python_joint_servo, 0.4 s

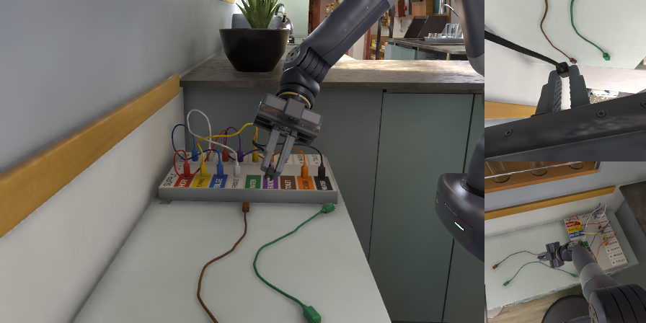R joints 8 34 103 65 51 28, 505 97 143, 27 68 -68, -93 2 -36, 13. Torso joints 382. Base. Camera 514 871 383, 5 -96 -29, -100 -6 0
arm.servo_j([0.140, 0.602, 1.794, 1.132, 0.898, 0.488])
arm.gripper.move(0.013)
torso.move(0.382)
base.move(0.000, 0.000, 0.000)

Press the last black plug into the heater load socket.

arm.servo_j([0.359, 0.430, 1.760, 0.918, 1.042, 0.139])
arm.gripper.move(0.000)
